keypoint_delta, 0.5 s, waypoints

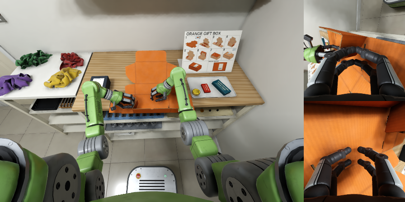R 23 672 482, -47 88 3, -88 -47 5, 14, tips 18 -15 146, 18 15 147, -18 16 147, -18 -16 147. L -121 646 413, 77 64 4, -64 77 -3, 0, tips 18 8 142, 18 -3 141, -18 -5 141, -18 5 141. Base. Head 0 56. Camera 1575, 0 83 56, 100 0 0

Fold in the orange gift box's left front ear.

R500511498513506498487492500t499486505i500500500m500500500r500495501 L563511484494507495495508495t500495498i500508496m500509495r500491495 B500500500
